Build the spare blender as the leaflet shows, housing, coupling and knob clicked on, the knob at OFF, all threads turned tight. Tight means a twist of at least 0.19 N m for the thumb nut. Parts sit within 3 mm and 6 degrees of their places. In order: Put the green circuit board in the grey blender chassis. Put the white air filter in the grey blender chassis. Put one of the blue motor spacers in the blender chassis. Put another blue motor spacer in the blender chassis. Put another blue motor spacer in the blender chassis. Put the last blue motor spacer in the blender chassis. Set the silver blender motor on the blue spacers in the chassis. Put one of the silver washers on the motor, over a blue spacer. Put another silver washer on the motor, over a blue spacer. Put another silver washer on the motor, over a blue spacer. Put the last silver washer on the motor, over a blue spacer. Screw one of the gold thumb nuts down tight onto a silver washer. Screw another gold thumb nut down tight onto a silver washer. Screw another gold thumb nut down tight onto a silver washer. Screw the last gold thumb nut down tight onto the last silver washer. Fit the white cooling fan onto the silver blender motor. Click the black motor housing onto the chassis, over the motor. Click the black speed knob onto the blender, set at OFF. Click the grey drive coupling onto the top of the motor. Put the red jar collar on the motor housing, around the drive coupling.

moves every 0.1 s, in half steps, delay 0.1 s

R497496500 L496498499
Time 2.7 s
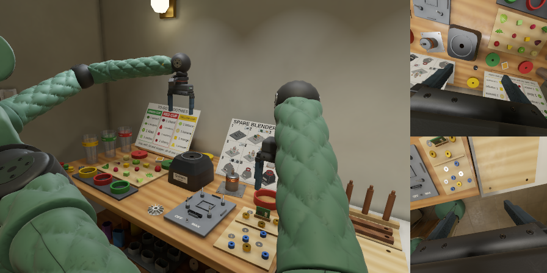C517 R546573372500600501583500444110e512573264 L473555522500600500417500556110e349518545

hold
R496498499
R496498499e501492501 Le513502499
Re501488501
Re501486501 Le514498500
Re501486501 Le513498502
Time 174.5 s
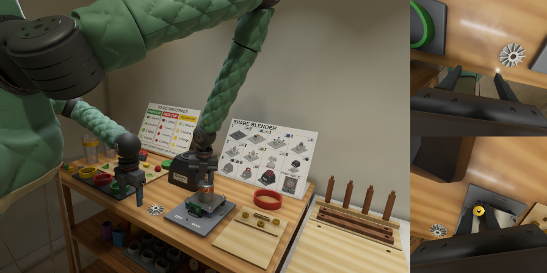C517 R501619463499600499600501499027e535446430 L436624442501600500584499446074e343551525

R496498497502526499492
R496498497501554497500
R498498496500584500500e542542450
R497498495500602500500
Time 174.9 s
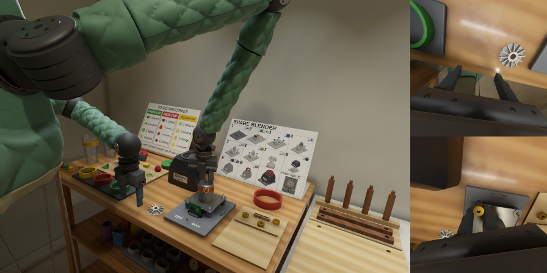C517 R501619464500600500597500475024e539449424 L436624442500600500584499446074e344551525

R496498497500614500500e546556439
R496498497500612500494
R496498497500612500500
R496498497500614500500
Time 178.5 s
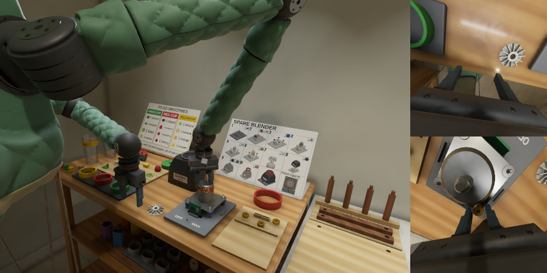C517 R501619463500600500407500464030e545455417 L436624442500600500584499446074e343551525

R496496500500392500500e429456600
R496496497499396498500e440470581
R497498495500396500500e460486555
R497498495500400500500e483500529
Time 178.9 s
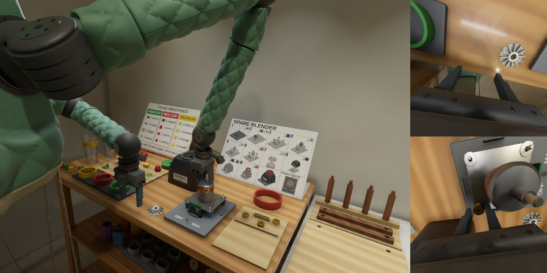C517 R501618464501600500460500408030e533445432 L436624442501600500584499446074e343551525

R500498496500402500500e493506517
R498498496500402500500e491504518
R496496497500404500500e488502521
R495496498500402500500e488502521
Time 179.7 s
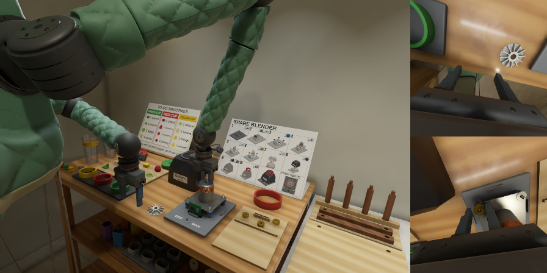C517 R501618464499600500585501447030e533445433 L436624442501600500584499446074e343551525

R496498497500422500500e510516497
R496498497500442500500e518520487
R498498496500470500500
hold
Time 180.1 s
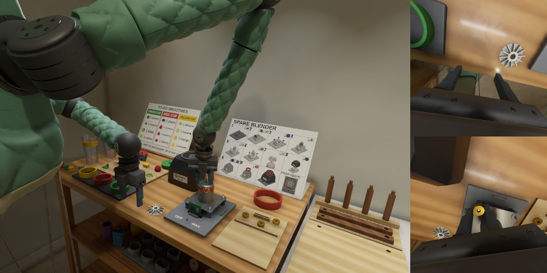C517 R501619463500600500600500495027e535446430 L436624442500600500584499446074e344551525

hold
hold
hold
hold
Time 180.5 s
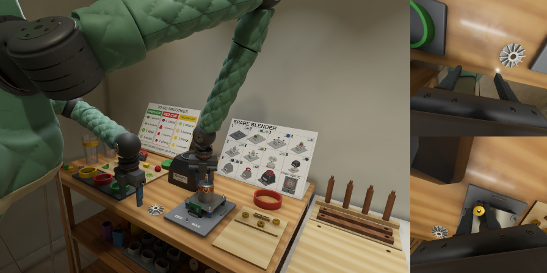C517 R501619464500600500600500496027e535446430 L436624442501600500584499446074e343551525

R498496496500526500492
R496496497500554500500
R496498496500580500500
R496498496500600500500
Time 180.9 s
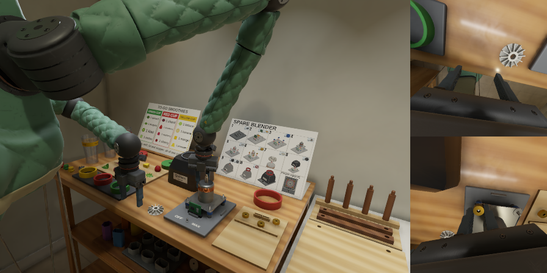C517 R501618464500600500596500472024e539449425 L436624442500600500584499446074e344551525

R496498496500612500500
R496498497502612499494
R496498497502610499500e535556449
R496498497500610500500
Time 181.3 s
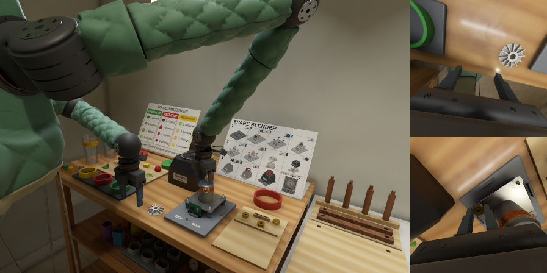C517 R501618464500600500546500411024e549460410 L436624442500600500584499446074e343551525

R495498498501612502500
R496498497503614501500
R496498497502612499500
R496498497500614500500
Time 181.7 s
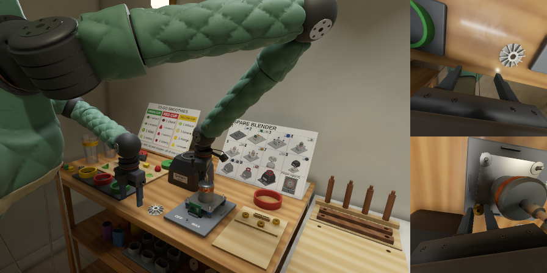C517 R501619464500600500467500406024e555470398 L436624442501600500584499446074e343551525

R496498497500612500500
R496498497502612499500
R496498497500610500500
R496498497500614500500
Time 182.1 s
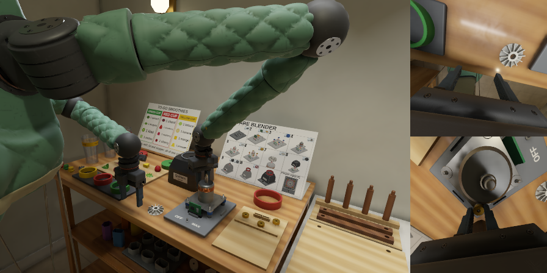C517 R501619464500600500409500459024e558479390 L436624442501600500584499446074e343551525

R496498497500614500500
R496498497500612500500
R496498497500612500500
R496498497500612500500
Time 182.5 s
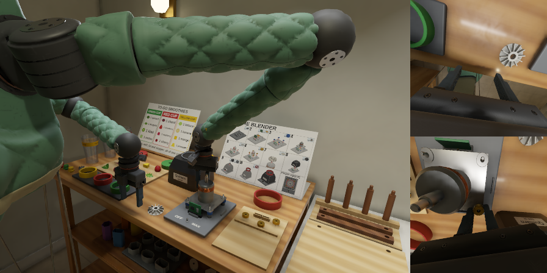C517 R501619464500600500408500539024e560484385 L436624442501600500584499446074e343551525

R496498497500610500500
R496498497500614500500e499510507
R496498497500612500500
R496498497500608500500e498496514
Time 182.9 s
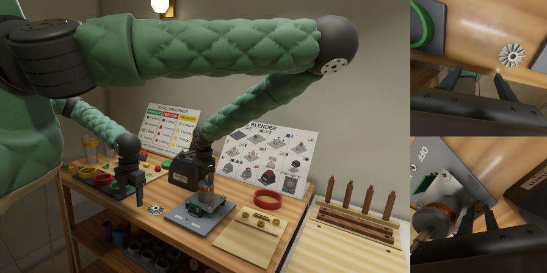C517 R501619464500600500465500594024e560488382 L436624442500600500584499446074e343551525

R496498497500592500500e495470534
R496498497500566500510e486450558
R496498497499512498506e481432574
R496496497499462498500e479438571
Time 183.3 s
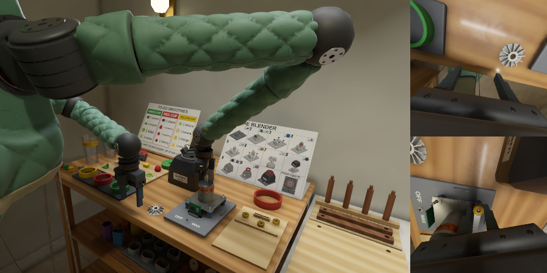C517 R501619463500600500521500598032e559483386 L436624442500600500584499446074e343551525

R497494499500422500500
R498496496500400500500
R498496496500390500500e477460558
R498496496500386500500
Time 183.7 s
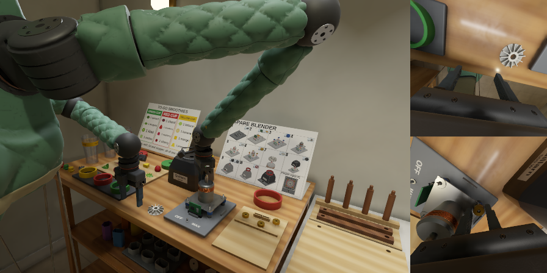C517 R501619463500600500463500593030e556472396 L436624442500600500584499446074e343551525

R497496499500388500500e469454569
R497498499500388500500
R497496499500394500500
R498496496500398500500e474472551
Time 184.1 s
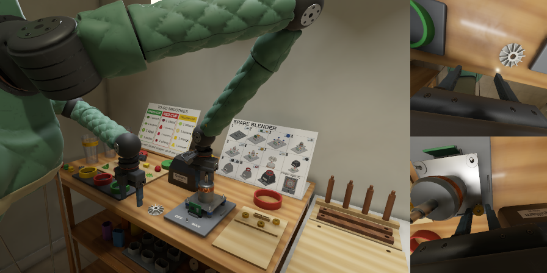C517 R501619463500600500407500537030e551462407 L436624442501600500584499446074e343551525

R498496496500396500500
R496498497500392500500e459462574
R497498499499388498500
R497496499499388498500e436454596
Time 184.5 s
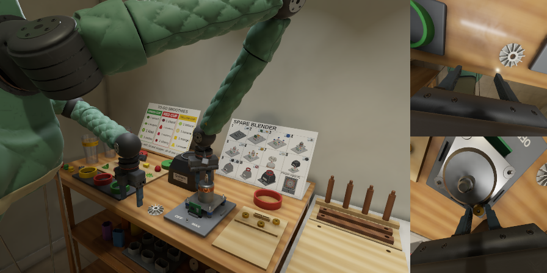C517 R501619463500600500407500463030e545454417 L436624442500600500584499446074e343551525

R496496497500388500500e425452602
R496496497500396500500e435466586
R496496497500398500500e470490544
R497498495500400500500e490502521
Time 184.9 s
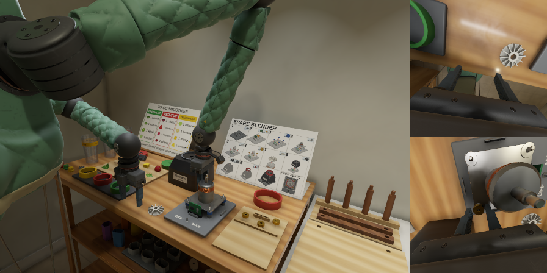C517 R501618464501600500461500408030e533445433 L436624442501600500584499446074e343551525

R499498494500400500500e491504518
R497498495500402500500e486502525
R496496497500402500500e484500526
R495498498500404500500e485502528
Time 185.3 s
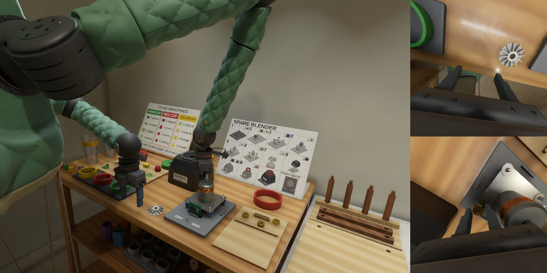C517 R501619463500600501532501405030e533445433 L436624442500600500584500446074e344551525

R495498498499402498500e485502528
R496498497499402498500e483500529
R498498496500402500500e479498530
R498496496500406500497e491504518
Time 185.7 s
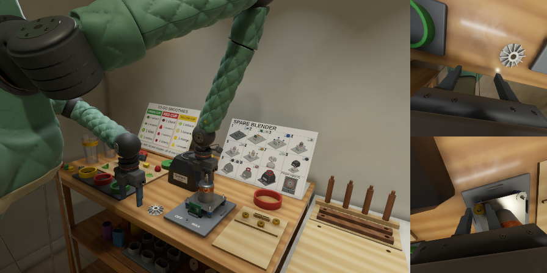C517 R500619464500600500586500449030e532445434 L436624442501600500584499446074e343551525

R496496497500422500500e508514498
R496498497500440500500e515520490
R498498496500470500500e505514502
R498496496499490498500
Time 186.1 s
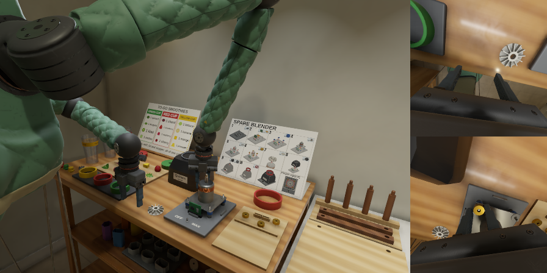C517 R501619463499600500600501498027e535446430 L436624442500600500584499446074e344551525

hold
R495498498
hold
hold
